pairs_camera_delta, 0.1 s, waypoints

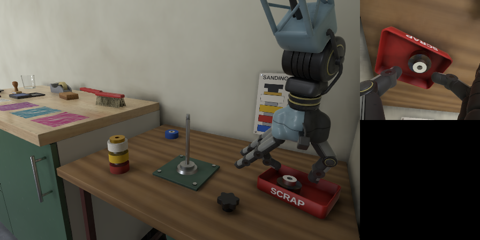R 278 125 543, 8 89 45, -90 -13 41, 61, tips 0 -52 176, 30 121 160, 0 33 161, -30 119 162. Base. Camera 335, 0 -96 -28

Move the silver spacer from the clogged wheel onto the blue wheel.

position x=+0 y=+2 z=+1 rotation rx=+0.0 ry=+0.0 rz=-0.1 grip=-16 thumb thumb_x=+0 thumb_y=+14 thumb_z=-17 index index_x=+0 index_y=+3 index_z=-3 middle middle_x=+0 middle_y=-3 middle_z=-1 ring ring_x=+0 ring_y=+6 ring_z=-6 | base forward=+0 left=+0 turn_left=+0.0
